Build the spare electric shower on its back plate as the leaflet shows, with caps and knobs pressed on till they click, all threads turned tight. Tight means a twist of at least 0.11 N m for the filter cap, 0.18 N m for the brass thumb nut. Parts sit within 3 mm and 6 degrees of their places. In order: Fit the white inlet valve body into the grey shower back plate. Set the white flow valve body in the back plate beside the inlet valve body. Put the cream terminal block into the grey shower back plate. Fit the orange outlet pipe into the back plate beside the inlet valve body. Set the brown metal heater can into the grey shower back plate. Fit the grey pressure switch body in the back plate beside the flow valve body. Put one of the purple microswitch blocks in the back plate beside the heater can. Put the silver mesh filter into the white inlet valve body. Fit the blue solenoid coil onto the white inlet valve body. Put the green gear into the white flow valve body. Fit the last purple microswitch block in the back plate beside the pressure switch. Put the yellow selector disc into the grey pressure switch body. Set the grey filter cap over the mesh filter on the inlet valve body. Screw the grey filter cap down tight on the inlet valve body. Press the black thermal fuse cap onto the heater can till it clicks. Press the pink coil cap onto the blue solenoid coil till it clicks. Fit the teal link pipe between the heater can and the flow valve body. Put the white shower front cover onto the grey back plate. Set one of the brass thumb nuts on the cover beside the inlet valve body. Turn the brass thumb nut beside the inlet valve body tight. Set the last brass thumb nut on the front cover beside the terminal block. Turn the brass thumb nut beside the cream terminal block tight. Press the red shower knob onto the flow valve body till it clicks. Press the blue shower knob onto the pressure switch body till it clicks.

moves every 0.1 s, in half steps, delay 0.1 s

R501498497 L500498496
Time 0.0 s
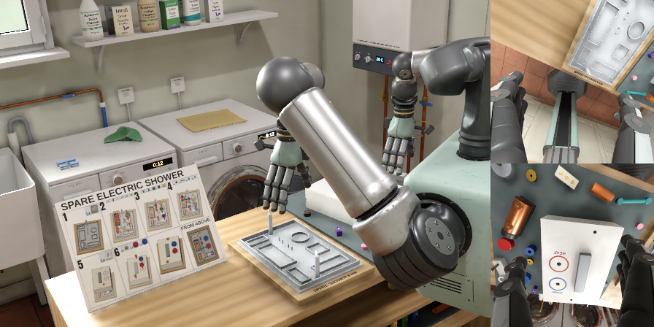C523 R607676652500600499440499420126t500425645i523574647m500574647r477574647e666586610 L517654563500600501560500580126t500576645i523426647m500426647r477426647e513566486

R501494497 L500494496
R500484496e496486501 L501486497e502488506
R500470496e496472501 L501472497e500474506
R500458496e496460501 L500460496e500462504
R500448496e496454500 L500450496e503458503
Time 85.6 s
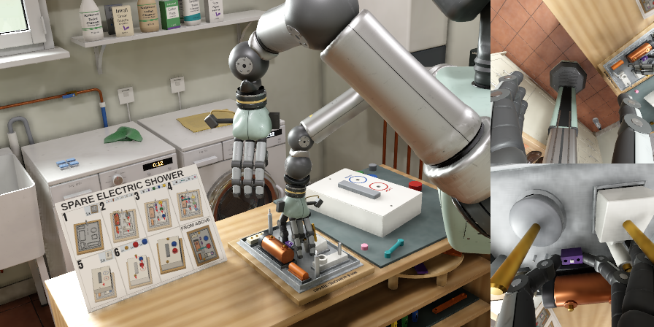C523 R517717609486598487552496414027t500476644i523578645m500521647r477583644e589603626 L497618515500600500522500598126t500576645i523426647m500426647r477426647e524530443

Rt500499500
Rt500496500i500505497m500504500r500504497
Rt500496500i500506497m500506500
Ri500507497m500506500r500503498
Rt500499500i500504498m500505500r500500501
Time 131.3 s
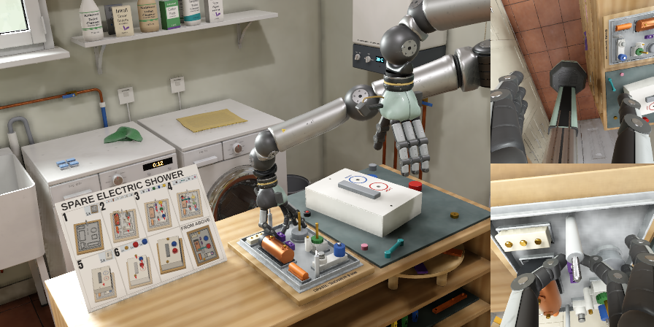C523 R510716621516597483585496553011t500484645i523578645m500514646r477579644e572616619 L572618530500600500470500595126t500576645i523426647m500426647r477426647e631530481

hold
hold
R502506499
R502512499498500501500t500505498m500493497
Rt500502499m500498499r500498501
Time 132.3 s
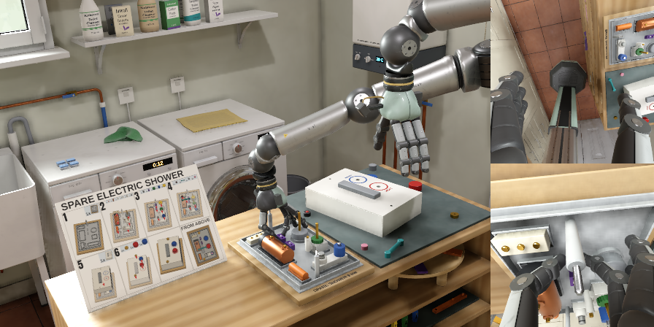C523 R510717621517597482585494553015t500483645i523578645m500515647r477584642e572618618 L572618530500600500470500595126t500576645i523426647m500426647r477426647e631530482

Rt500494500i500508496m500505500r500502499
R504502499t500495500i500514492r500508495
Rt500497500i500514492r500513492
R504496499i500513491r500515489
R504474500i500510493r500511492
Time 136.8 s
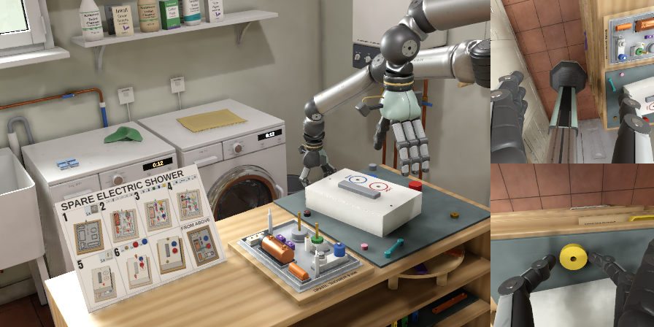C523 R547722713501600500584500554042t500469645i523601631m500529647r477602629e601608676 L572618530499600500470500595126t500576645i523426647m500426647r477426647e631530481

Rt500506500m500495500
Rt500504499m500496499
Rt500506498i500499501m500490497r500497503
Rt500506498i500495504m500489496r500494505
R504484499t500507498i500492506m500488497r500494505
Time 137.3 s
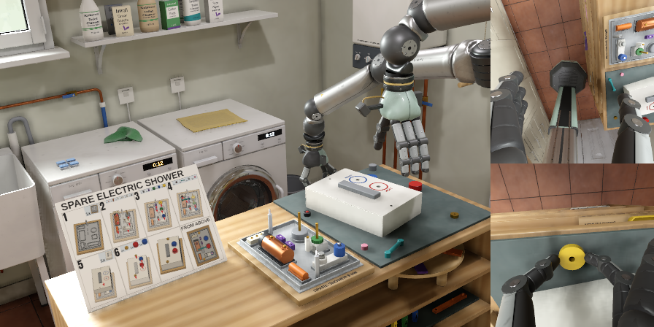C523 R547722713501600500584500554033t500473645i523600631m500524647r477601631e601607677 L572618530500600500470500595126t500576645i523426647m500426647r477426647e631530481

R504460499i500493506r500494505
R503434490i500493505r500494505
R502410478i500493504r500493505
R497402456i500494504
R489408430499500498500i500494504
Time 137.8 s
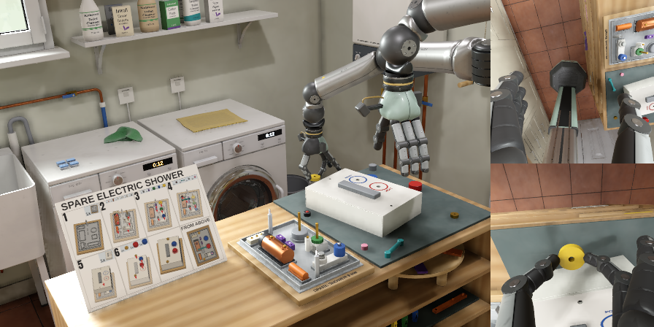C523 R546706710500600500584500554032t500473645i523589640m500524647r477591638e606599682 L572618530500600500470500595126t500576645i523426647m500426647r477426647e631530481

R481430403i500493504r500496503
R477458387i500496502r500495503
R474478377r500496502
R474488377i500498500r500499500
R473490376i500497501r500499500
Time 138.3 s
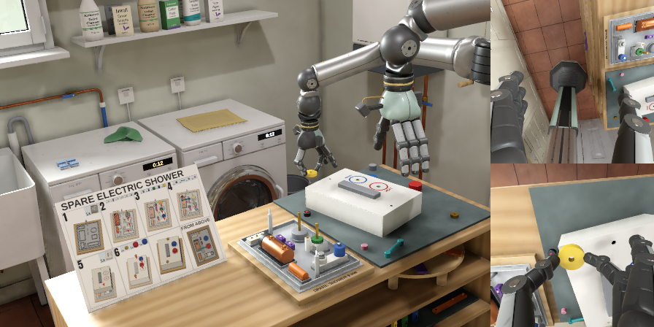C523 R540693686501600500584499554032t500473645i523583643m500524647r477585642e609594684 L572618530500600500470500595126t500576645i523426647m500426647r477426647e631530481

R473488376i500496501r500497502e450490463 Le498502505
R476488377i500497501r500495502
R473486376
R473490376
R474492379r500497501
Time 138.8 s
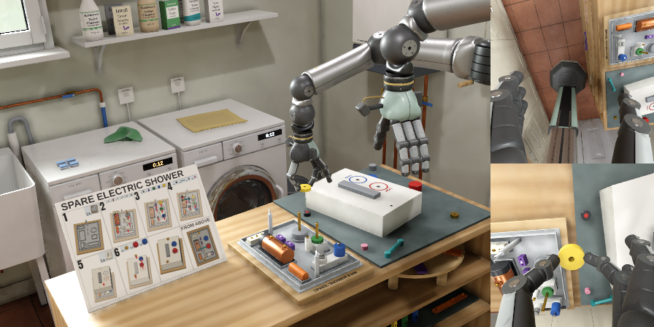C523 R532691649501600500584499554032t500473645i523578644m500524647r477580644e597592675 L572618530500600500470500595126t500576645i523426647m500426647r477426647e631530481

R476496389
R480500405
R487510430
R493520458
R499520481
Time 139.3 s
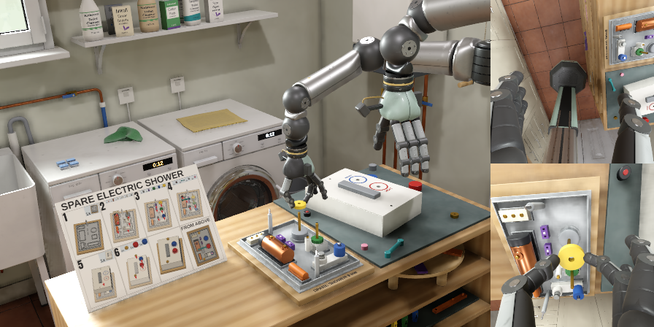C523 R526692624502600500584498554032t500473645i523578644m500524647r477578645e584593661 L571618530500600500470500595126t500576645i523426647m500426647r477426647e631530481

hold
hold
hold
hold
R502498499500502500500
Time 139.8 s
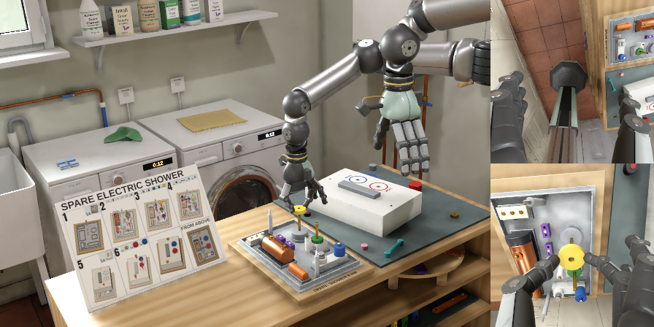C523 R526695623502600500584499554032t500473645i523578644m500524647r477578645e583594659 L572618530500600500470500595126t500576645i523426647m500426647r477426647e631530481

R502498499
R504502500
R504504500
R504506500498500501500
R502506499
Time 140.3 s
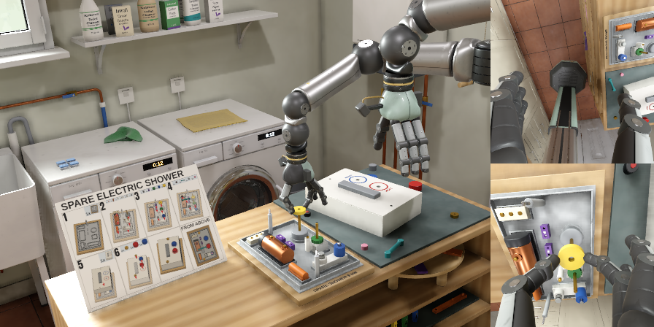C523 R526696623502600499585499553032t500473645i523578644m500524647r477578645e583595659 L572618530500600500470500595126t500576645i523426647m500426647r477426647e631530481

R504506499
R504506499
hold
hold
hold
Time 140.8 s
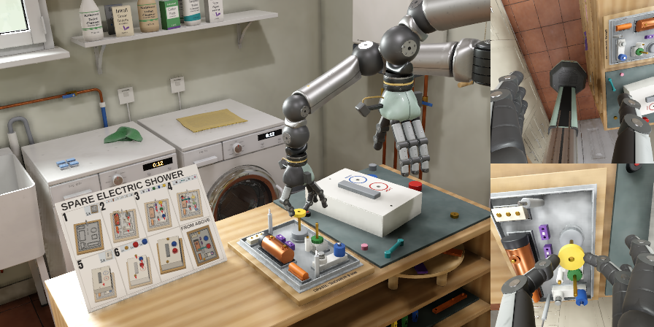C523 R526697623502600499585499553032t500473645i523578644m500524647r477578645e583596659 L572618530500600500470500595126t500576645i523426647m500426647r477426647e631530481

hold
R502498499
R499498498
R499498498
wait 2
R506506498503500503500
R507518497e497502493
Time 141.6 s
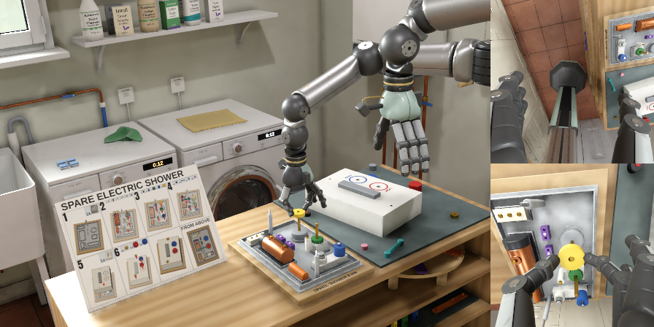C523 R525698623502600499585499553032t500473645i523578644m500524647r477578645e583596659 L572618530500600500470500595126t500576645i523426647m500426647r477426647e631530481

R506534498
R504544499
R504542499
R504534499
R504524499
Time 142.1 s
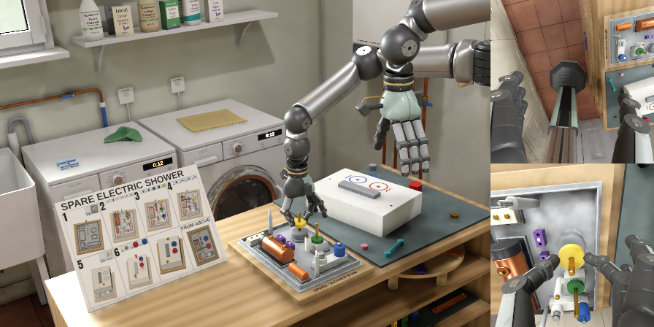C523 R526707623501600500585499553032t500473645i523578644m500524647r477578645e581599656 L572618530500600500470500595126t500576645i523426647m500426647r477426647e631530481

R504514499501500502500t500505499m500492498
R504506499t500502499m500497499
Rt500499500m500501500
hold
Rt500499500m500501500
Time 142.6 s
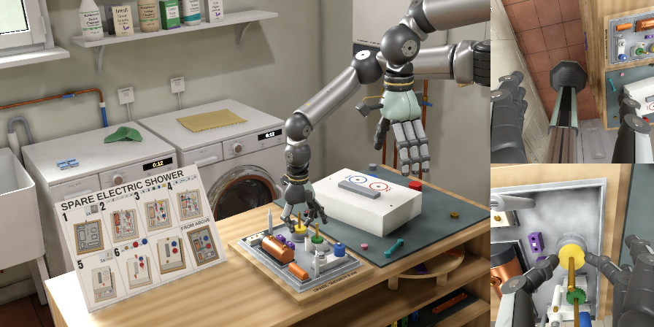C523 R526711623500600500585500553035t500472645i523578644m500525647r477578645e581601656 L572618530499600500470500595126t500576645i523426647m500426647r477426647e631530481

Rt500499500m500501500
Rt500496500i500502499m500503500r500502499
Rt500493500i500509496m500507500r500509495
Ri500513493r500516491
Rt500496500i500517490r500516490
Ri500515490r500512493
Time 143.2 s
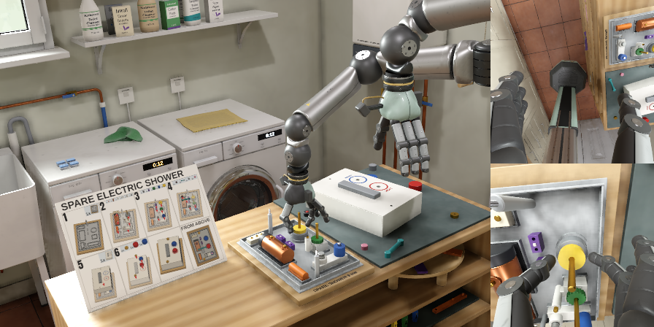C523 R526711623500600500585500553047t500466645i523587640m500531647r477589639e581601656 L572618530500600500470500595126t500576645i523426647m500426647r477426647e631530481

Ri500511492r500509494
R502492499i500507495r500507494
R502472499
R505446502500502500500i500502498
R517422517500508500500r500504496
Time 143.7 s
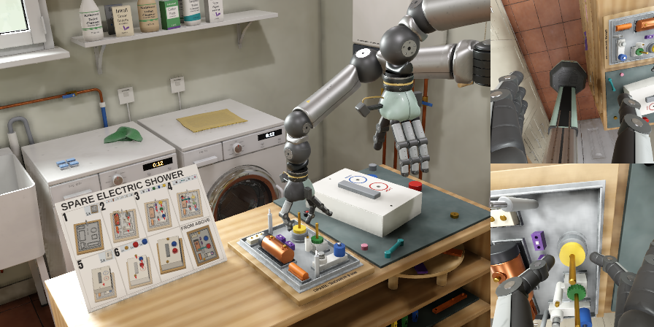C523 R526708623500600500585500553049t500466645i523601630m500533647r477599633e581600656 L571618530500600500470500595126t500576645i523426647m500426647r477426647e631530481

R529412538500516500500t500502500m500498500r500504496
R547428568499526498500t500505500m500495500
R563458594499536498500t500504500i500502498m500494499r500504497
R569484606497542499500t500501500i500503497m500499500r500505496
R570502608497544499500t500501500m500499500
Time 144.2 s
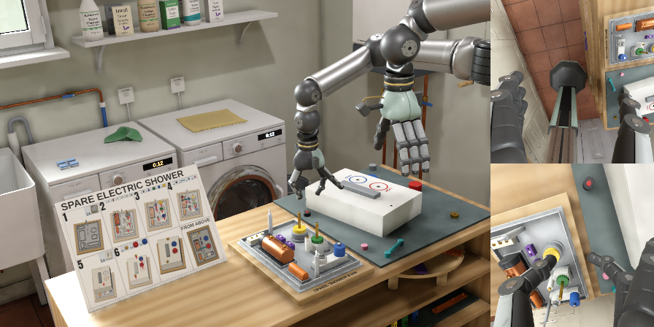C523 R535691637500600500593500536043t500468645i523599632m500529647r477598633e594593672 L572618530500600500470500595126t500576645i523426647m500426647r477426647e631530481

R569510606500544500500t500504499i500503498m500495499r500501499
R571510604500542500500t500502500i500504497m500499500r500501499
R571508604499542498500t500503499i500503497m500496499
R569508605499542498500t500500501m500502500r500502498
R570510608499544498500t500500501i500502498
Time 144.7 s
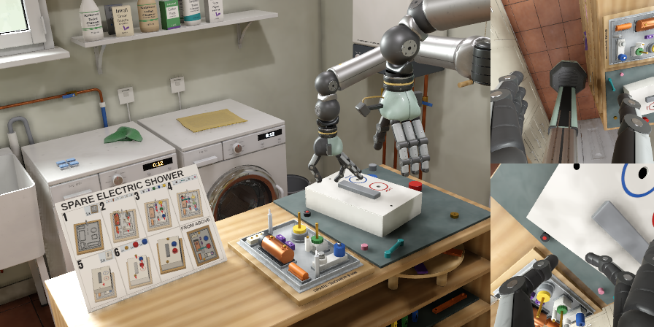C523 R555694670501600498600499491037t500471645i523601631m500526646r477601631e618595689 L572618530500600500470500595126t500576645i523426647m500426647r477426647e631530481

R569510606499542498500t500499500e570504523
R569510606500542500500r500503497e566508518
R569510606500542500500e561508516
R569510606500544500500e551504511
R572510608499544498500e544502505
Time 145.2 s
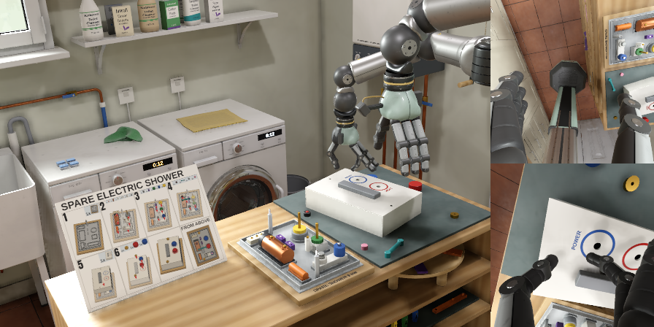C523 R571696697500600497590499456039t500470645i523601631m500528646r477601631e639596696 L572618530499600500470500595126t500576645i523426647m500426647r477426647e631530481

R569508606499542498500e531502503
R569510606499542498500e520500501
R570510608501544497500e507504502
R570508608501544497500e495502498
R569514606500544500500e480508499
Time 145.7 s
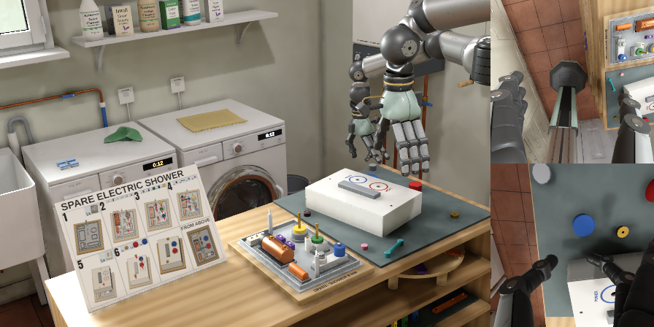C523 R591700730501600496561496421039t500470645i523601630m500528646r477601631e647596697 L572618530500600500470500595126t500576645i523426647m500426647r477426647e631530481

R565524600500540500500
R552536583502534499500
R536542563504524499500e440508488
R520540537504512499500e451502488
R514536514502506499500
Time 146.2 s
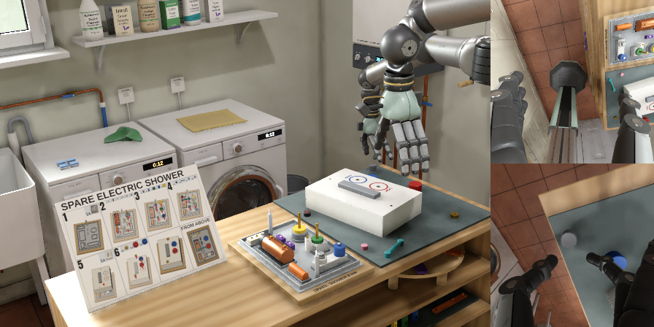C523 R604710752501600496535496406039t500470645i523601630m500528646r477601631e637599695 L572618530499600500470500595126t500576645i523426647m500426647r477426647e631530481

R507520497
hold
hold
hold
hold
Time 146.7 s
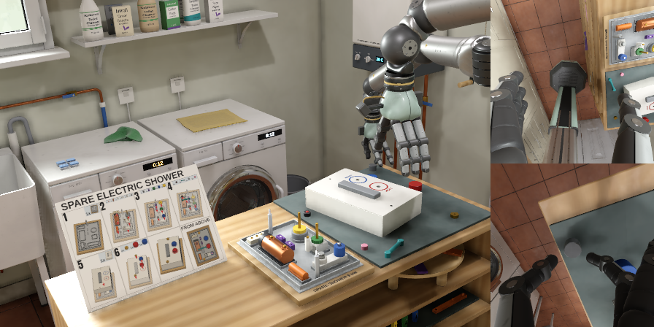C523 R605714753501600496533496406039t500470645i523601630m500528646r477601631e633598694 L572618530499600500470500595126t500576645i523426647m500426647r477426647e631530481

hold
R502496493
R502496493
hold
hold
hold
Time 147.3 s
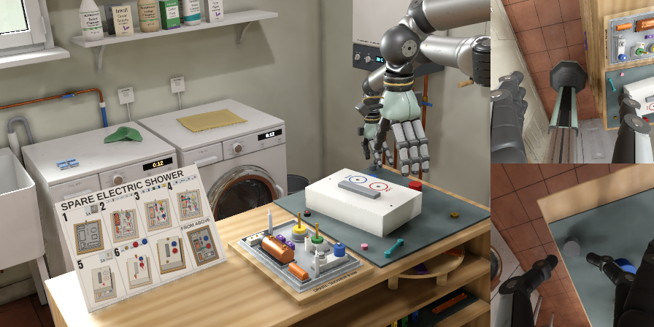C523 R605714753501600496533496406039t500470645i523601630m500528646r477601631e634598694 L572618530500600500470500595126t500576645i523426647m500426647r477426647e631530481

hold
R506504500500498500500
R509512501
R508514499
R503516497
R501516497
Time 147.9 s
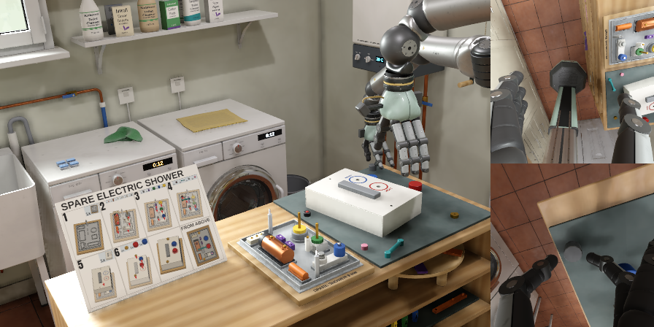C523 R606717753501600496534496406039t500470645i523601630m500528646r477601631e631599694 L572618530500600500470500595126t500576645i523426647m500426647r477426647e631530481

R502516495t500501500i500501499m500499500r500502498
R504508494t500505500m500496500
Rt500508500m500492500
Rt500510500i500502498m500490500
R502494495t500503499i500502498m500496499r500502498
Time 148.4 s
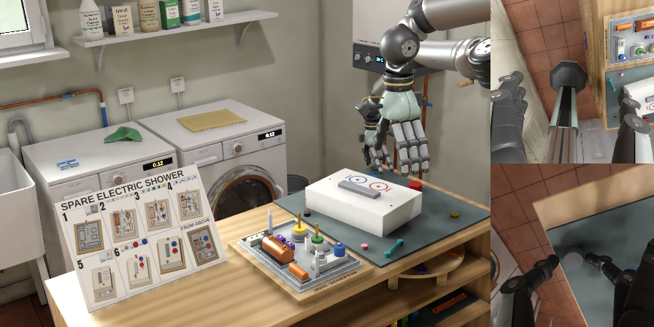C523 R606721753501600496534495406033t500473645i523600631m500524646r477600632e627601692 L572618530500600500470500595126t500576645i523426647m500426647r477426647e631530481

Rt500507498i500499501m500489497r500499500
Rt500511496i500496503m500482493r500497503
Rt500512496i500493505r500495504
R501492497t500513496i500493505m500482494r500495504
R503478497i500493505r500495504
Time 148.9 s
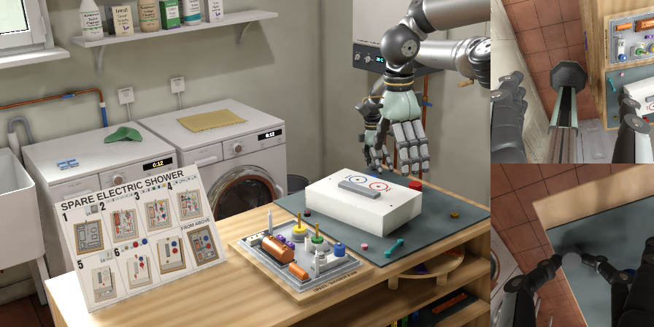C523 R606721753501600496534496406025t500477644i523596635m500520646r477596635e628601692 L572618530500600500470500595126t500576645i523426647m500426647r477426647e631530481

R505466490i500493504r500495503
R503460473500496500500i500493504
R501458446500492500500i500493504m500482493r500497502
R498456426499488498500i500493504r500495503
R493456407499484498500i500493504r500494503
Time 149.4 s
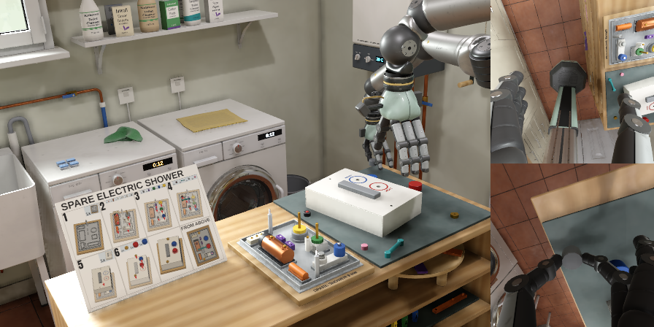C523 R605715750500600496536496407024t500478644i523587641m500520646r477589640e638594695 L572618530500600500470500595126t500576645i523426647m500426647r477426647e631530481

R490460393500482500500r500497502
R487464385500480500500r500497501
R486466382498478501500r500497502
R486468382498480501500i500499500r500498501
R488468381498480501500r500497501e527486498
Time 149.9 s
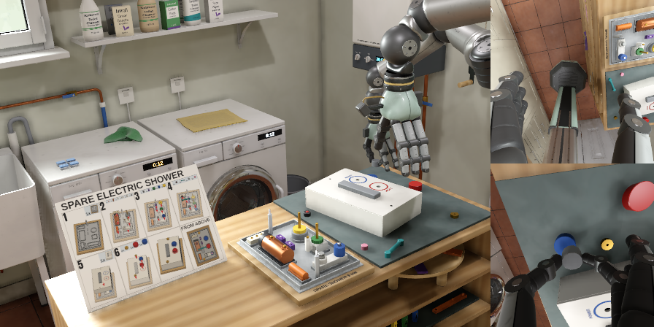C523 R602703720501600497553497415024t500478644i523579645m500520646r477583643e654582697 L572618530500600500470500595126t500576645i523426647m500426647r477426647e631530481

R488468383500480500500i500499500r500499500e519494499
R487468383501480502500e504496499
R488466381500480500500r500497501e498498501
R488466381498480501500
R485468384498480501500
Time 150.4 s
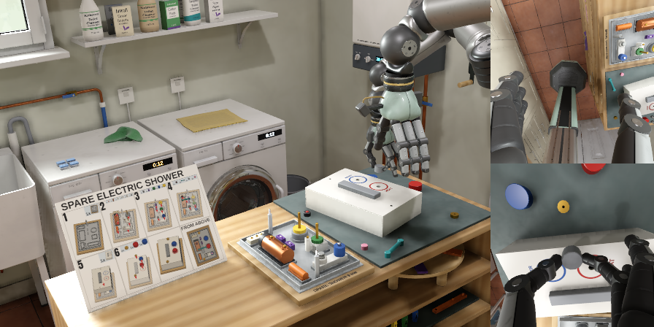C523 R598694688501600498568498427024t500478644i523578645m500520646r477580644e659580696 L572618530500600500470500595126t500576645i523426647m500426647r477426647e631530481

R487470385500480500500
R489472389500480500500
R488478393500480500500
R491496412500484500500
R493514436500490500500
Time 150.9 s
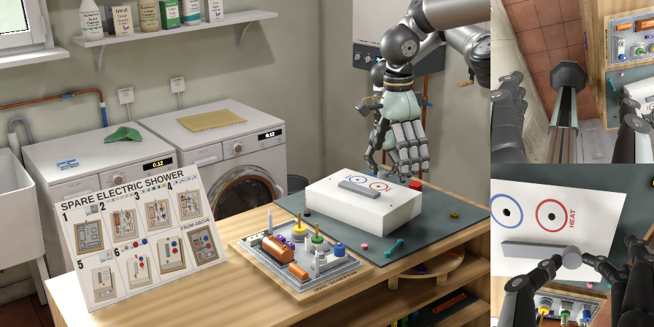C523 R594687657501600499581499441024t500478644i523578645m500520646r477578645e648583696 L572618530500600500470500595126t500576645i523426647m500426647r477426647e631530482

R498514467500494500500
R502504489
hold
hold
hold
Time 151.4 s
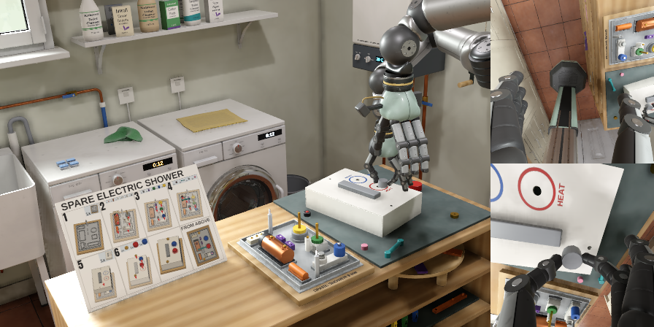C523 R593689649501600499584499445024t500478644i523578645m500520646r477578645e640586696 L572618530500600500470500595126t500576645i523426647m500426647r477426647e631530481

hold
R502500499
R503500501
hold
hold
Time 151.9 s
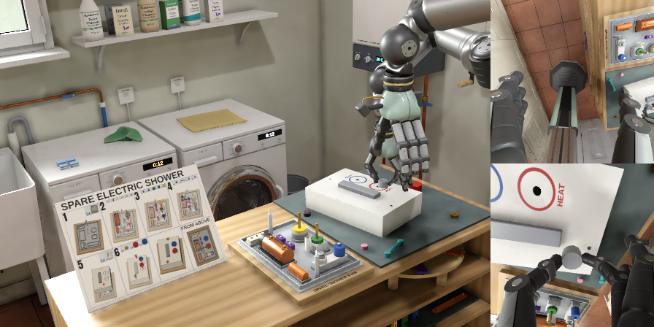C523 R593689649501600499584499445024t500478644i523578645m500520646r477578645e640586696 L571618530500600500470500595126t500576645i523426647m500426647r477426647e631530482

R502498499
hold
B501501500
B506504498
B514510496
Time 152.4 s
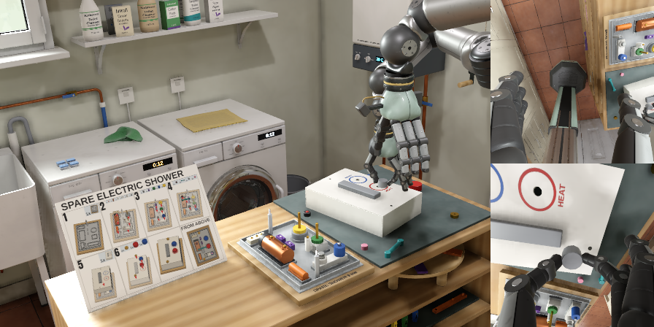C523 R593689649501600499584499445024t500478644i523578645m500520646r477578645e640586696 L572618530499600500470500595126t500576645i523426647m500426647r477426647e631530481

B522516495
B529521494
B535526492
B540529490
B545533489
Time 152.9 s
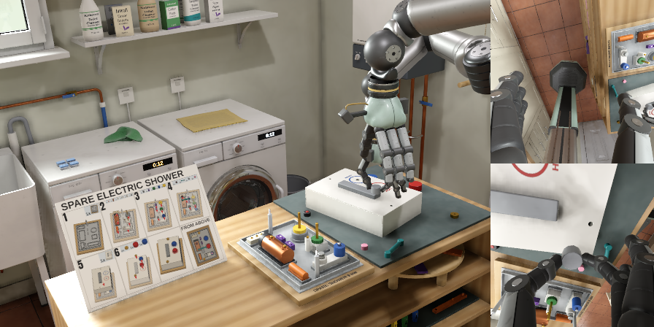C523 R584689637501600499582499443024t500478644i523578645m500520646r477578645e633586684 L560618518499600500472500596126t500576645i523426647m500426647r477426647e620530470

B549535488
B553538487
B554539487
B557541487
B556539487
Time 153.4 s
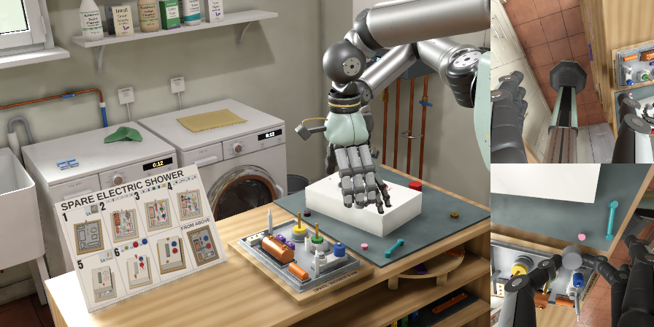C523 R567690614501600499579499439024t500478644i523578645m500520646r477578645e619586660 L537618497499600500477500597126t500576645i523426647m500426647r477426647e595530447

B554538487
B552538487
B550536488
B545532489
B540529490
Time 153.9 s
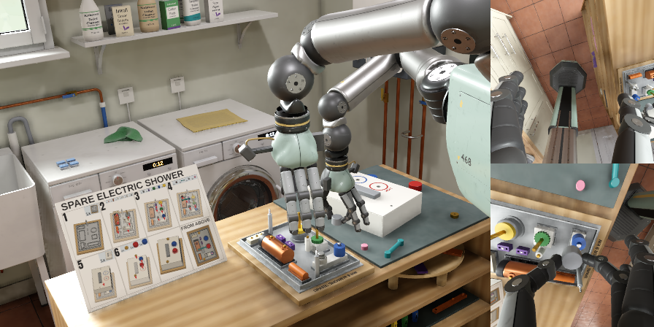C523 R548689592501600499576499435024t500478644i523578645m500520646r477578645e602586634 L512618476500600500482500598126t500576645i523426647m500426647r477426647e568530423

B535525491
B528520493
B521516495
B514510497
B506504499
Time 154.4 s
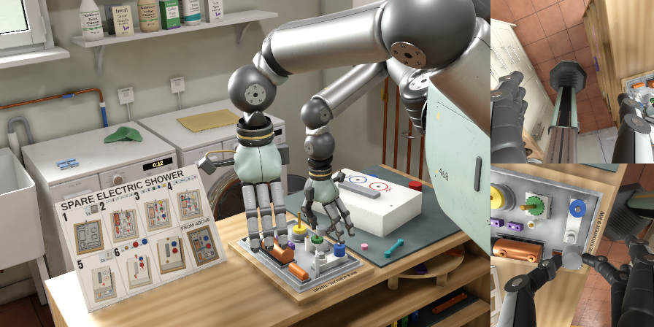C523 R537689580501600499574499433024t500478644i523578645m500520646r477578645e592585620 L498619465500600500484500599126t500576645i523426647m500426647r477426647e551530409

hold
hold
hold
hold
hold
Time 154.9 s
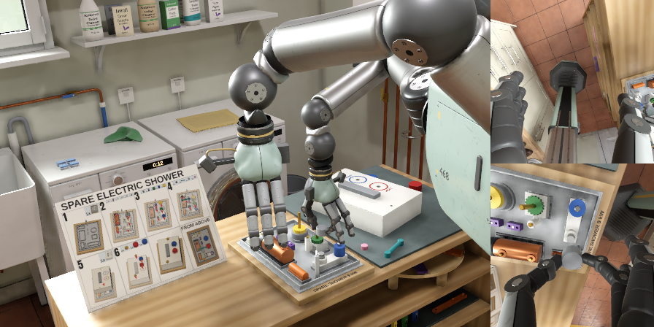C523 R537689580500600499574499433024t500478644i523578645m500520646r477578645e591586619 L498618466499600500485500599126t500576645i523426647m500426647r477426647e550530408

R499500498499502498500 L500500494
R503506503499502496500 L504498499
R506530504497502497500
R505552502
R504554500
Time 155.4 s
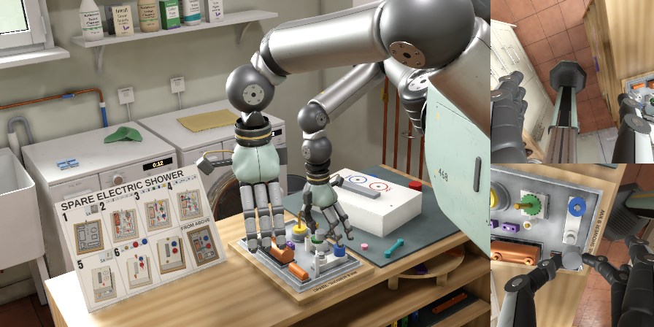C523 R537692580503600497574496433024t500478644i523578645m500520646r477578645e589586619 L498618465500600500484500599126t500576645i523426647m500426647r477426647e549530408

R501538497500500500500
R501518497
R503504497
hold
hold
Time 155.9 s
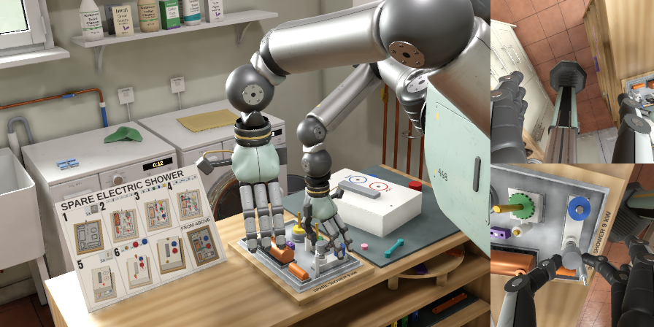C523 R537702580503600497573496432024t500478644i523578645m500520646r477578645e585589619 L498618465500600500484500599126t500576645i523426647m500426647r477426647e549530408

hold
hold
R501510502
R501518504498500501500
R503516501
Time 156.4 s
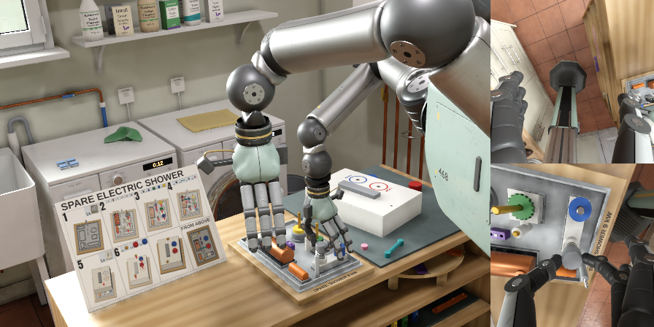C523 R537703581503600497573496432024t500478644i523578645m500520646r477578645e585589618 L498618465500600500484500599126t500576645i523426647m500426647r477426647e549530408

R504510499
R504508499
R504506499
hold
hold
